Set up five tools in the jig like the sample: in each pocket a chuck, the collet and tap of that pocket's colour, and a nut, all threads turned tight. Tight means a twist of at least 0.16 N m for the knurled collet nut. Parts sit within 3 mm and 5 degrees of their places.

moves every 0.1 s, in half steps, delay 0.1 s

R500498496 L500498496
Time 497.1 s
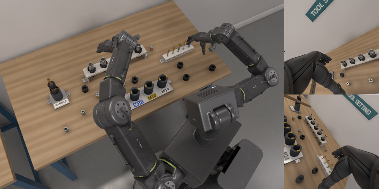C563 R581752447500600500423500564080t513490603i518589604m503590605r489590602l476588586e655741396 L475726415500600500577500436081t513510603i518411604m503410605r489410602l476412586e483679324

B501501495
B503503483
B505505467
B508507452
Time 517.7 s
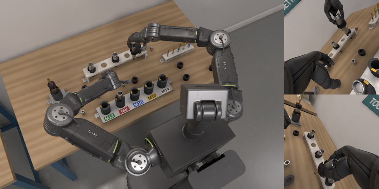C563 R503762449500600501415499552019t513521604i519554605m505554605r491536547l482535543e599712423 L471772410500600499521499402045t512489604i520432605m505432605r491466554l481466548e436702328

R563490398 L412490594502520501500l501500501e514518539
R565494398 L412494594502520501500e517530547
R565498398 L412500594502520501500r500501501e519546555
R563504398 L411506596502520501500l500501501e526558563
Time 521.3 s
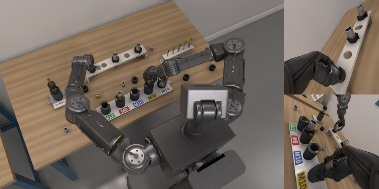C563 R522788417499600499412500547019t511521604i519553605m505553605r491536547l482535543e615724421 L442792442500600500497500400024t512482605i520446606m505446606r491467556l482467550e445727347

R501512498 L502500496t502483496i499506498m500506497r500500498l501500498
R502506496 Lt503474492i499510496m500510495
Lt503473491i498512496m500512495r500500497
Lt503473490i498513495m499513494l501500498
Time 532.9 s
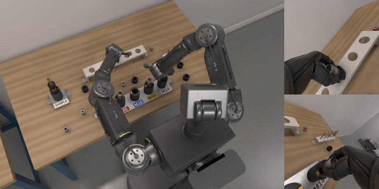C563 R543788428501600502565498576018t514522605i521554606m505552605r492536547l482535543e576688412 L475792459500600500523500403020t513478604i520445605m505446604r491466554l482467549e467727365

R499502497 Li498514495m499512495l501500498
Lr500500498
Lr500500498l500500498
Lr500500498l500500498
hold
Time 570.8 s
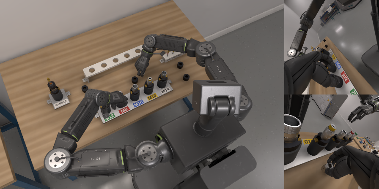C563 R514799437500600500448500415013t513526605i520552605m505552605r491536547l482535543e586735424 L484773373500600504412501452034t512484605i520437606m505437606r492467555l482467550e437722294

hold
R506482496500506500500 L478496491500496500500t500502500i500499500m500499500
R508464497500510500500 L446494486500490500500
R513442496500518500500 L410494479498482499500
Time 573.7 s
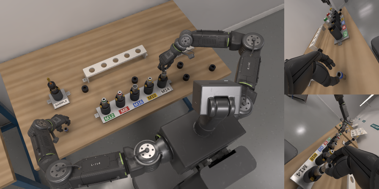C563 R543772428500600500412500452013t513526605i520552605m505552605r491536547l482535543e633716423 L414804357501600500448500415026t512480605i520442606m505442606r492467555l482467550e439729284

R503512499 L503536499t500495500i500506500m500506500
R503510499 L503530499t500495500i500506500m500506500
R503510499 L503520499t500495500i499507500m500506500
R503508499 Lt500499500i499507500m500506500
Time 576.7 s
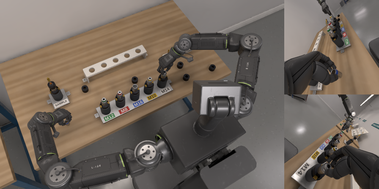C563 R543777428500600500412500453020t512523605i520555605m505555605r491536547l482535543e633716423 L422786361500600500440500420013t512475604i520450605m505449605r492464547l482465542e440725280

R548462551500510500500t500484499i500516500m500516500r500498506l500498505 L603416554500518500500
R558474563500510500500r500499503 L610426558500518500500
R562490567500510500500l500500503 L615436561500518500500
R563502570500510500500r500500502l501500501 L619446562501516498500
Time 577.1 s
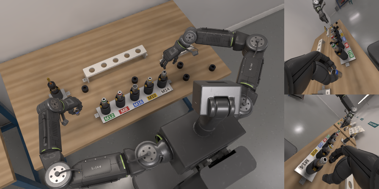C563 R550771437500600500410500457052t512507604i520572605m505572605r491534552l482533548e639716420 L438773370499600500432500427013t512475604i520450605m505449605r492464547l482465542e439723284

R562512567500512500500l501500501 L621454566501516498500e491480567
R562522567500512500500l501500501 L622462564501516498500
R561532565501512498500r500500502l500500501 L622468564501518498500
R558542563501510498500l500500501 L624474565501518498500
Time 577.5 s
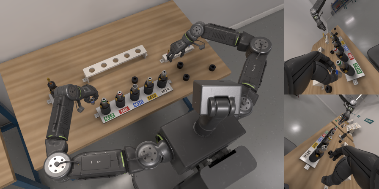C563 R560773448500600500407500463054t512505604i520572605m505573605r491534554l482533549e642719419 L457766381499600500426499433013t512475604i520450605m505449605r492464547l482465542e437720295

R552552556501510498500e500514500 L626480566501518498500
R548560551500510500500e496518503 L626486566500518500500
R541568543502512501500 L625492568501516498500e514482610
R536576536503512499500 L626498566501516498500e523480615
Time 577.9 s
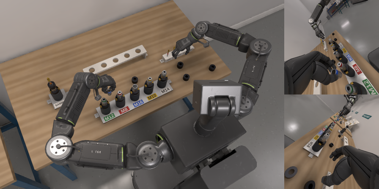C563 R568782458500600499405500469054t512505604i520572605m505573605r491534555l482533550e643722419 L477763392500600499419499441013t512475604i520450605m505449605r492464547l482465542e438717311

R527582527503512499500 L625506568501516498500
R520586519501510498500 L620516563503516499500
R511576510500508500500 L599528552503514499500
R505564503500506500500 L575536538503512499500
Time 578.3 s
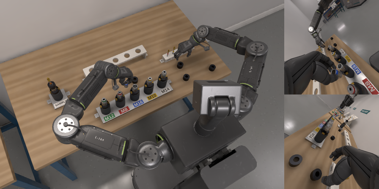C563 R573796462500600499403500475054t512505604i520572605m505573605r491534555l482533550e641728419 L497764403500600499414499449013t512475604i520450605m505449605r492464547l482465542e443716329

R503544499 L543536522
R502528496 L521530508t500487496r500499500
R500514496 L506520501
L499512497
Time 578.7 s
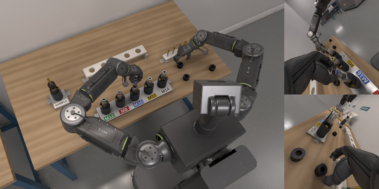C563 R573803463500600499403500476054t512505604i520572605m505573605r491534555l482533550e640731420 L504770407500600500412500452013t512475604i520450605m505449605r492464547l482465542e445718335

L499506497
R498500499
hold
hold
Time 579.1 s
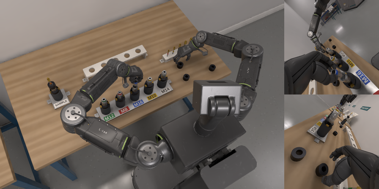C563 R573804463500600500403500477054t512505604i520572605m505573605r491534555l482533550e640731420 L504771407500600500412500452013t511475604i520450605m505449605r492464547l482465542e445719335

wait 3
R498498495 L498498495
L496500494
R498496495
R497496496
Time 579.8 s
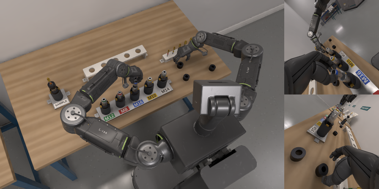C563 R573804463500600500403500477054t512505604i520572605m505573605r491534555l482533550e640731420 L504771407500600500412500452013t511475604i520450605m505449605r492464547l482465542e445719334

hold
L499498497
hold
R499500497t500504500i500498500m500498500 Lt502485496
R499510497t500507500i500495500m500495500 L500502496502500501500t502484495i499508497
R499520497 L500508496504500502500m501507497
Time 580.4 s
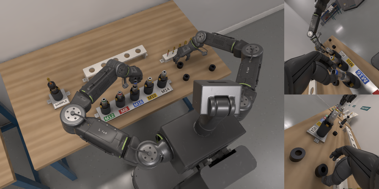C563 R573804463500600500403500477052t512507604i520572605m505572605r491534555l482533550e640731420 L504771407500600500412500452013t511475604i520450605m505449605r492464547l482465542e445719334

R499534497t500506500i500495500m500495500e485510503 L500512496
R499542497t500504500i500495500m500495500 L500512496
R499540497t500504500i500495500m500495500 L500512496
R499536497t500503500i500495500m500495500 L500510496
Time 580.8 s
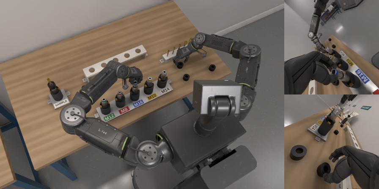C563 R572809463500600499403500477038t512514604i520565605m505565605r491534555l482533550e637734420 L504773407499600502412500452013t511475604i521451605m506449605r492464547l482465542e444720334

R500524496t500504500i500495500m500496500 L499510497
Rt500499500i500495500m500496500 L499508497
R499506497i500495500m500495500
Rt501504500i499498500m500499500
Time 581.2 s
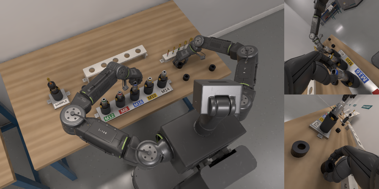C563 R572813463500600499403500477033t512514604i521560606m505561605r491534555l482533550e637735421 L504775407499600502412500452013t511475604i521451605m506449605r492464547l482465542e444720334

R501500498t501512499i499497499m500498499r500500498l500500498 L501500498t503484495m499507497
Rt502518497i499495498m500496498l501500498
Rt501516497r500500498
Rt501516496i499492498m500493498r500500498l501501498
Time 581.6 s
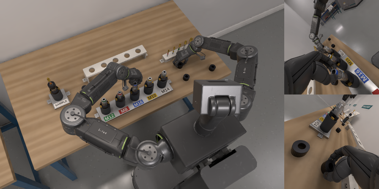C563 R573814463500600500403500477030t513517604i520560605m505560605r491534553l482533548e637736421 L504775407499600502412500452013t512475604i521450605m506449605r492464547l482465542e444721334

Rt501515497r500500498 L500502496
Rr500500498l500500498 L500510496
Rr500500498l500500498 L500518496
L499524497
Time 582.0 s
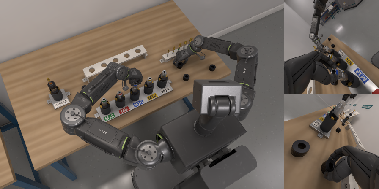C563 R572814463500600500403500477030t513517604i520560605m505560605r492534551l482534546e637735421 L504776406499600502412500452013t512475604i521450605m506449605r492464547l482465542e444721334

Rr500500498l500500498 L499522497
L501518498
hold
Rr500501498l500501499
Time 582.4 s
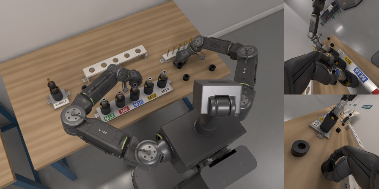C563 R572814463500600500403500477030t513517604i520560605m505560605r492534549l482534544e637735421 L504780407499600502412500452013t512475604i521450605m506449605r492464547l482465542e445723334

hold
L499500497t504483495
hold
hold
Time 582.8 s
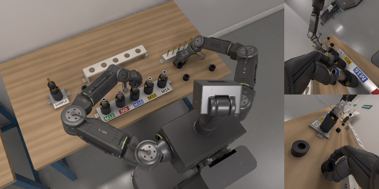C563 R572814463500600500403500477030t513517604i520560605m505560605r492535547l482535543e637735421 L504780407499600502412500452013t513475605i521450605m506449605r492464547l482465542e445723334

R499472497500498500500 Lt501491498i499505499m500504499
R497442496500494500500 Lt499499500i500501500m500501500
R489408490502488501500 Lt499501500i500499500m500499500
R480384481500482500500e512448499 L500494496t499501500m500498500
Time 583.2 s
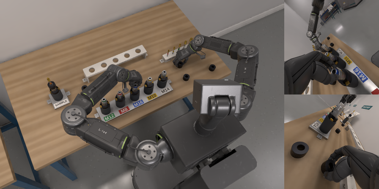C563 R572809463500600500403500475030t512517604i520560605m505560605r492535547l482535543e638732420 L504780407499600502412500452014t513476605i521449606m506449606r492464547l482465542e445723334

R464376468500478500500e503446504 L498478495500498500500t500502499i500498499m500497499
R452376458500476500500e492446507 L492458494500494500500t500502500i500497500m500497500e497478492
R438386446500474500500 L468448488500484500500t500507500i500491500m500492500r500500501l500501501e487472469
R427396436498474499500 L440446481500476500500i499490500m500491500r500502505l500502504e481470450
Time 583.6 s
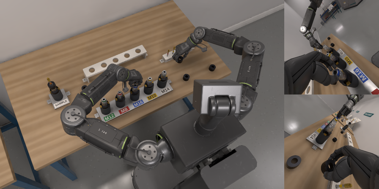C563 R566789458500600500407500464030t512517604i520560605m505560605r492535547l482535543e639724421 L503776406499600502413500451020t512478605i521447605m506445605r492464547l482465543e444720332

R417410429498474499500 L415456473500470500500r500501503l500501503e474478428
R409420423498474499500 L403466471501466498500r500502505l500501505e475488422
R402432419500474500500 L397476468498466499500r500501504e477494421
R399442415500476500500 L395482469498466499500r500501504l501500503e483494424
